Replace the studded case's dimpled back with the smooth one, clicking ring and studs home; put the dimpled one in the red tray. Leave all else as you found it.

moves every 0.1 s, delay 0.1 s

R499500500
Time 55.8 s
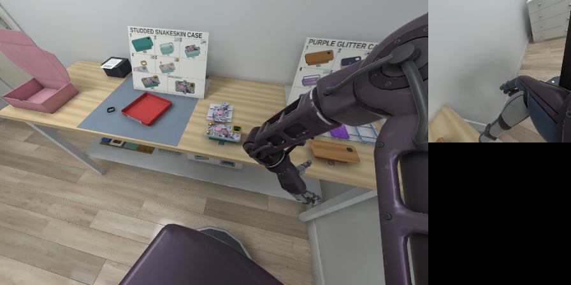C553 R567601291588544520503537407080t513490603i518589604m503590605r489590602l476588586e547519282

R499498500
R499495499e500495500
R500490499e500490500
R500485500e500486501
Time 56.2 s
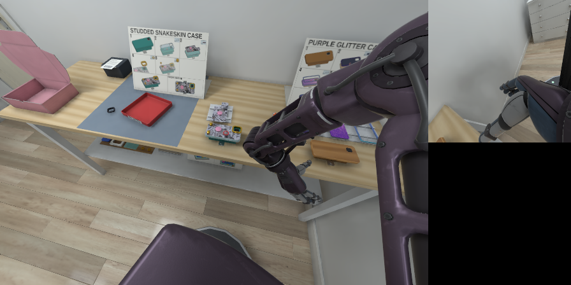C553 R567601291588544520503537407080t513490603i518589604m503590605r489590602l476588586e547518282

R499481500e500482500
R499478500e500479499
R499475499e500477498
R500476499e500477498
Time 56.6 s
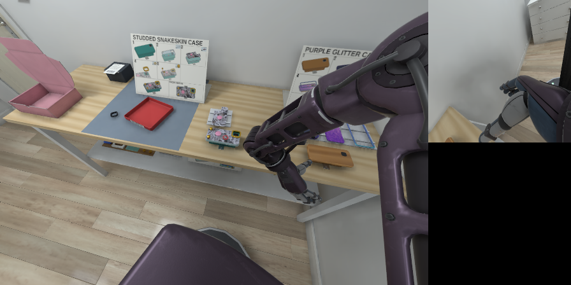C553 R567600291588544520503537407080t513490603i518589604m503590605r489590602l476588586e548517281

R500480500e500481500
R499481500e500482501
R499480500e500480501
R499479499e500479500
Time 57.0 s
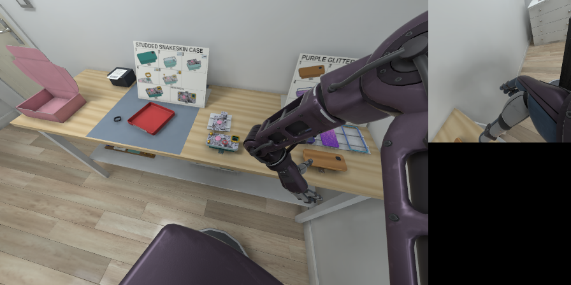C553 R567600291588544520503537407080t513490603i518589604m503590605r489590602l476588586e548517281

R499480499e500480500
R499480500e500480500
R500480500e500480500
R500480500e500480500
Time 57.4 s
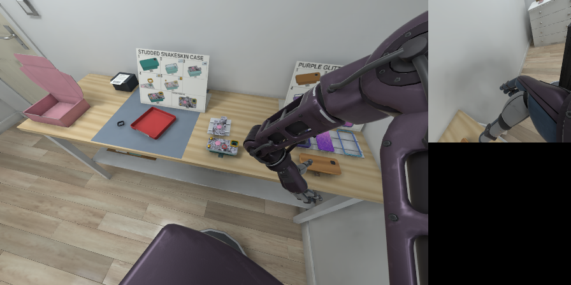C553 R567600291588544520503537407080t513490603i518589604m503590605r489590602l476588586e548517281

R499479499e500480500
R499479499e500480500
R499481500e500481501
R499479500e500479500
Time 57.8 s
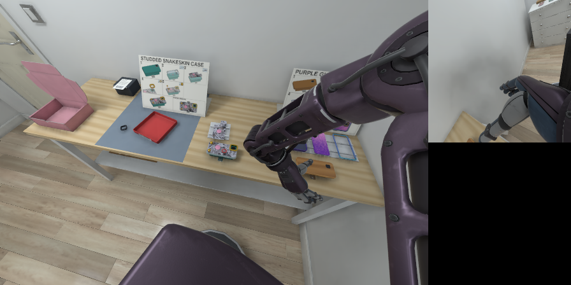C553 R567600291588544520503537407080t513490603i518589604m503590605r489590602l476588586e548517281

R499479500e500479500
R499478499e500478500
R499478499e500478500
R500478500e500478500
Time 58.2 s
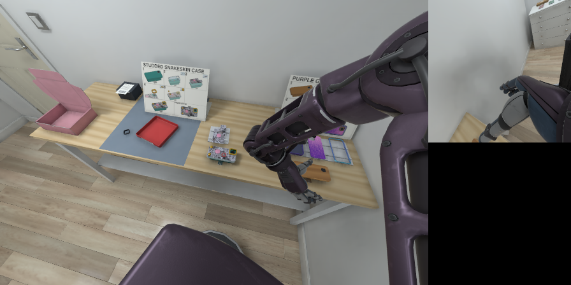C553 R567600291588544520503537407080t513490603i518589604m503590605r489590602l476588586e548517281

R500479500e500480500
R499480500e500480500
R499479500e500480500
R499481499e500481501
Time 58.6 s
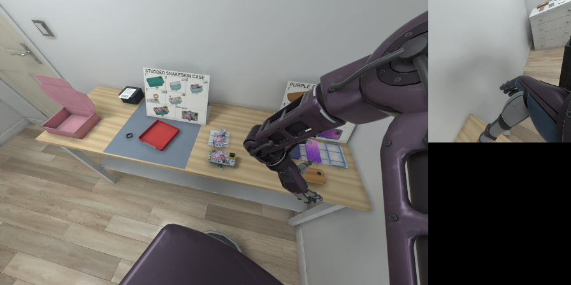C553 R567600292588544520503537407080t513490603i518589604m503590605r489590602l476588586e548517281

R499484499e499483502
R499488500e499487502
R499493500e500493501
hold
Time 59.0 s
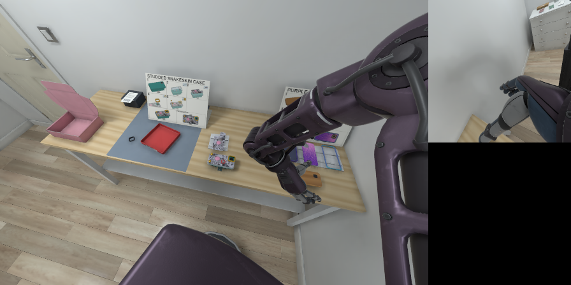C553 R567601291588544520503537407080t513490603i518589604m503590605r489590602l476588586e547519282

hold
hold
B504503505
B514508514
B525515525
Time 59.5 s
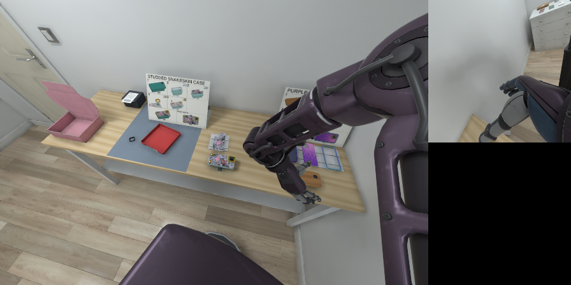C553 R567601292588544520503537407080t513490603i518589604m503590605r489590602l476588586e547519285

B534522535
B542528544
B548531550
B551533553
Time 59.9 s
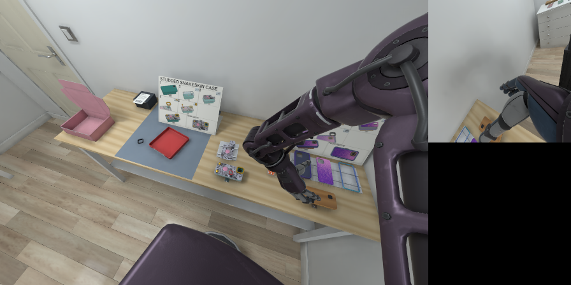C553 R566601292588544520503537407080t513490603i518589604m503590605r489590602l476588586e546519287

B551534554
B550534553
B545530548
B539525541
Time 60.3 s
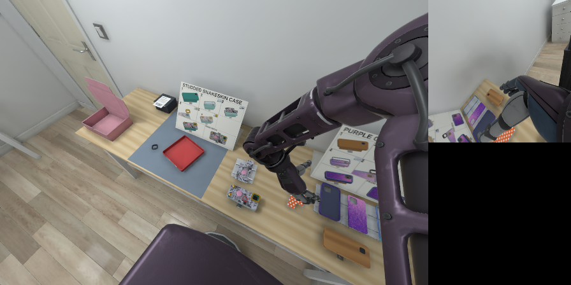C553 R566601291587544520503537407080t513490603i518589604m503590605r489590602l476588586e546518285

B530519531
B521513521
B509506510
hold
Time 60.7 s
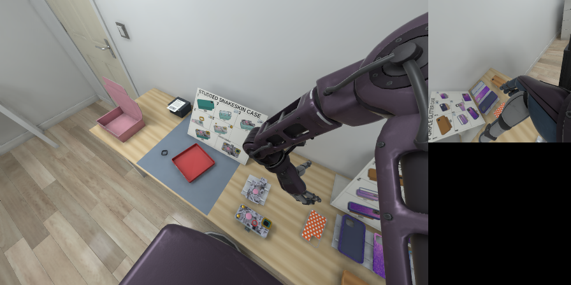C554 R566601290588544520503536407080t513490603i518589604m503590605r489590602l476588586e547518280

hold
hold
hold
hold
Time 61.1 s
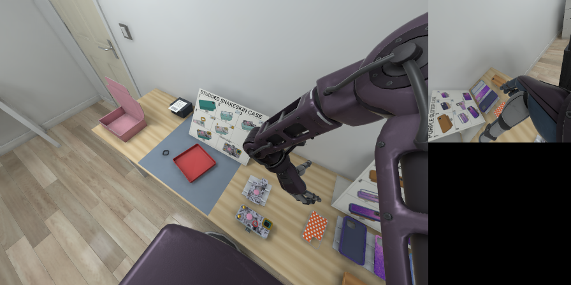C553 R567601292588544520503537407080t513490603i518589604m503590605r489590602l476588586e547519283

hold
hold
hold
hold
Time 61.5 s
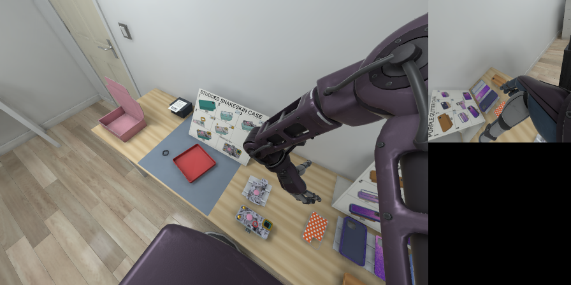C553 R567601291588544520503537407080t513490603i518589604m503590605r489590602l476588586e547519282

Ri499500500m500489500r500496501
Ri497500500m500467492r500476499l501487505
Ri496500500m501452473r501449481l504461502
Ri496500500m502459461r502449459l506446482
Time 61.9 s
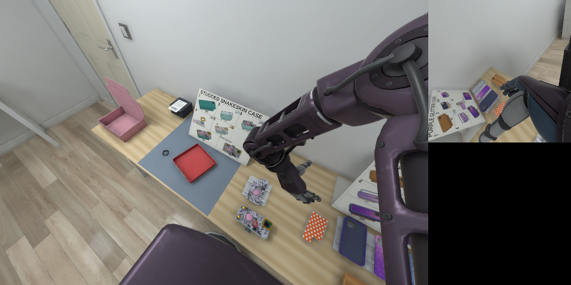C553 R567601291588544520503537407076t513490603i516589604m503568602r489576603l477581589e547519282

Rm502478465r503469456l505458462
Rl503482463
Rr500500489
Rm500500498r500500496l500501495
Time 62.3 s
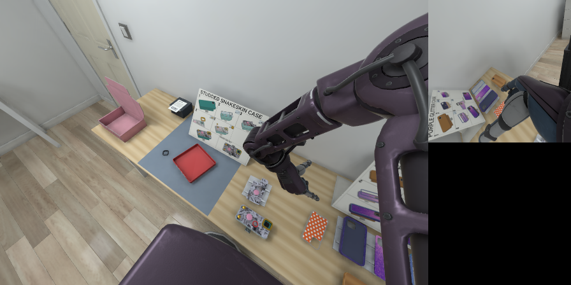C553 R567601291588544520503537407060t513489603i513588604m505537564r492534558l482532554e547518282

R499500500l500500498
R497503500500500502500
R492510500500500507500
R486518500500501513500
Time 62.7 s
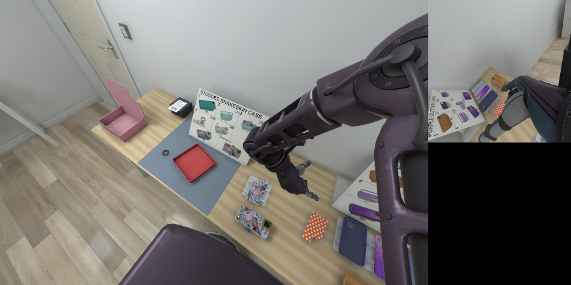C553 R566602292586546520502537407060t513489603i513588604m505537562r492534556l482533551e549519282

R480525501501501519500e521513500
R473529503502501524500e528517499
R465532504503502529500e533523498
R458533507504504534500e536528496
